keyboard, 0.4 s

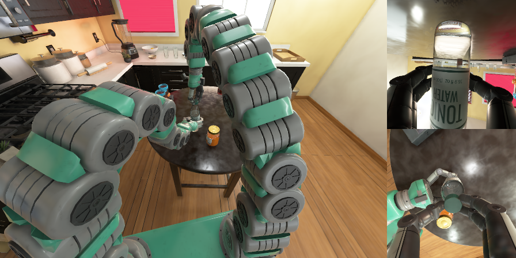R 10 374 598, 0 100 0, 51 0 86, 21, tips 0 -19 145, 12 20 145, -12 19 146. L 11 514 613, 33 34 88, -94 0 35, 40, tips 0 28 144, 12 -31 146, -12 -27 146. Camera 590, 0 70 72, 100 0 0

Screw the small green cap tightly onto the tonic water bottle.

R> a1 f1 w1 e35 x15 L> x15 thumb 0 1 1 index 0 2 -1
